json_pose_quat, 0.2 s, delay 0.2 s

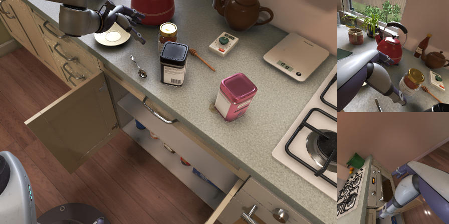R 370 -230 1087, 90 18 -40, 5 -95 -31, 106, tips 16 -12 136, 28 115 137, 6 116 138, -18 116 134. L 627 418 1020, 74 -19 -65, -25 -97 0, 106, tips 17 10 136, 28 -113 138, 6 -114 138, -17 -114 134. Camera 446 -280 1571, 22 51 -83, 93 -36 2
{"right": {"position": [0.370, -0.230, 1.087], "rotation": [0.145, -0.835, 0.061, -0.528], "gripper": 0.106, "thumb": [0.016, -0.012, 0.136], "index": [0.028, 0.115, 0.137], "middle": [0.006, 0.116, 0.138], "ring": [-0.018, 0.116, 0.134]}, "left": {"position": [0.627, 0.418, 1.020], "rotation": [0.053, 0.900, -0.113, 0.418], "gripper": 0.106, "thumb": [0.017, 0.010, 0.136], "index": [0.028, -0.113, 0.138], "middle": [0.006, -0.114, 0.138], "ring": [-0.017, -0.114, 0.134]}}

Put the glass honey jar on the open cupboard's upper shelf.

{"right": {"position": [0.370, -0.231, 1.087]}, "left": {"position": [0.640, 0.415, 1.013], "rotation": [0.052, 0.900, -0.113, 0.418], "gripper": 0.098, "thumb": [0.017, 0.003, 0.137], "index": [0.028, -0.108, 0.138], "middle": [0.005, -0.108, 0.138], "ring": [-0.016, -0.108, 0.134]}}
